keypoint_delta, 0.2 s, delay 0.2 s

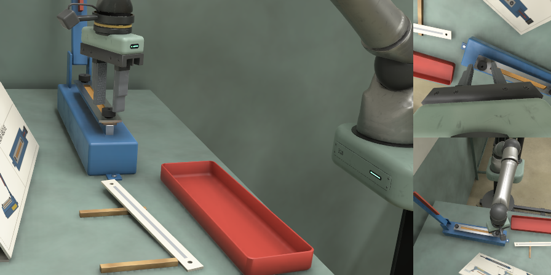R -141 304 1092, 0 100 0, -74 0 67, 41. Camera 422, 3 31 95, 100 -9 0

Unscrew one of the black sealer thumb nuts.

R500514500500500501499500501
